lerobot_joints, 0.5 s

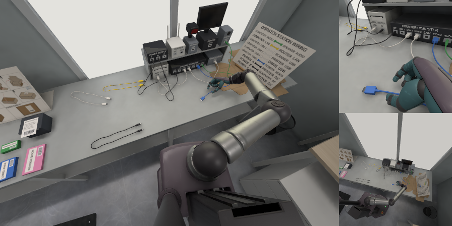R joints 65 89 65 53 -17 76 -47, 557 -223 50, -32 59 -75, 88 48 0, 17, tips 15 24 124, 16 69 126, 6 44 74, -10 40 66, -21 40 59. Torso joints 684. Base. Head -6 61. Camera 8 144 752, 48 -5 -87, -11 -99 0
{"j1.pos": 65.1, "j2.pos": 88.7, "j3.pos": 65.2, "j4.pos": 52.6, "j5.pos": -17.5, "j6.pos": 75.6, "j7.pos": -46.8, "grip.pos": 18, "thumb_x.pos": 15.3, "thumb_y.pos": 24.4, "thumb_z.pos": 124.2, "index_x.pos": 15.6, "index_y.pos": 69.0, "index_z.pos": 125.7, "middle_x.pos": 6.1, "middle_y.pos": 43.5, "middle_z.pos": 73.8, "ring_x.pos": -9.9, "ring_y.pos": 40.0, "ring_z.pos": 65.9, "little_x.pos": -21.5, "little_y.pos": 39.6, "little_z.pos": 59.1, "t1.pos": 683.6, "forward.pos": 0.0, "left.pos": 0.0, "turn_left.pos": 0.0, "pan.pos": -6.4, "tilt.pos": 60.8}

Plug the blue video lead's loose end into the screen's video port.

{"j1.pos": 62.8, "j2.pos": 87.5, "j3.pos": 64.8, "j4.pos": 54.0, "j5.pos": -18.0, "j6.pos": 80.8, "j7.pos": -49.9, "grip.pos": 18, "thumb_x.pos": 15.2, "thumb_y.pos": 24.4, "thumb_z.pos": 124.2, "index_x.pos": 15.5, "index_y.pos": 68.6, "index_z.pos": 125.7, "middle_x.pos": 5.9, "middle_y.pos": 43.9, "middle_z.pos": 73.8, "ring_x.pos": -9.9, "ring_y.pos": 39.9, "ring_z.pos": 65.9, "little_x.pos": -21.3, "little_y.pos": 39.5, "little_z.pos": 58.8, "t1.pos": 683.6, "forward.pos": 0.0, "left.pos": 0.2, "turn_left.pos": 0.0, "pan.pos": -6.3, "tilt.pos": 60.8}
